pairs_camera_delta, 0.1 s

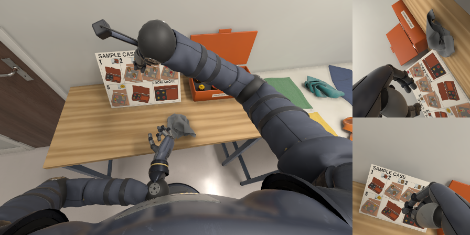R -125 -166 468, -38 39 84, 0 -91 42, 0, tips 15 54 121, 27 49 124, 4 44 122, -10 41 61, -22 40 55. L -85 63 563, -58 -58 57, -81 51 -31, 28, tips 15 -25 124, 23 -68 126, 6 -69 125, -10 -40 66, -22 -39 59. Base. Head -8 58. Camera 1526, 0 -53 -85

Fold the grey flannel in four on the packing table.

R: position x=+0 y=+0 z=+0 rotation rx=+0.1 ry=+0.2 rz=+0.2 thumb thumb_x=-2 thumb_y=-8 thumb_z=+3 index index_x=+0 index_y=+1 index_z=+0 middle middle_x=-1 middle_y=+6 middle_z=+3 ring ring_x=+0 ring_y=-1 ring_z=+0 little little_x=+1 little_y=-1 little_z=+1 | L: position x=+0 y=+0 z=+0 rotation rx=+0.0 ry=+0.0 rz=+0.3 grip=+1 thumb thumb_x=+0 thumb_y=+0 thumb_z=+0 index index_x=+0 index_y=+0 index_z=-1 middle middle_x=+0 middle_y=+0 middle_z=+0 ring ring_x=+0 ring_y=-1 ring_z=+0 little little_x=+0 little_y=+0 little_z=+0 | base forward=+0 left=+0 turn_left=+0.0
